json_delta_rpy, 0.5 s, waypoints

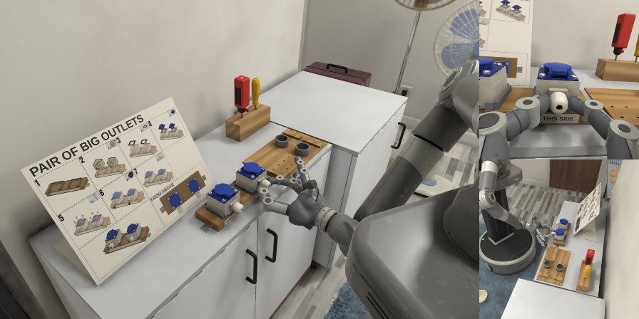R 576 74 52, 91 41 0, 41 -91 3, 21, tips 0 -24 175, 30 121 160, 0 20 178, -30 121 160. Base. Camera -88 411 674, 76 -29 -58, -36 -93 -1

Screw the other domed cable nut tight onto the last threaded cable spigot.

{"arm": {"position": {"x": -0.1, "y": -0.9, "z": 0.3}, "rotation": {"roll": -46.2, "pitch": -18.3, "yaw": 12.7}, "grip": 0.12, "thumb": {"thumb_x": 0.0, "thumb_y": 1.0, "thumb_z": 0.1}, "index": {"index_x": 0.0, "index_y": 4.2, "index_z": -3.5}, "middle": {"middle_x": 0.0, "middle_y": -2.0, "middle_z": 0.0}, "ring": {"ring_x": 0.0, "ring_y": 3.9, "ring_z": -3.1}}, "base": {"forward": 0.1, "left": 0.0, "turn_left": 0.0}}
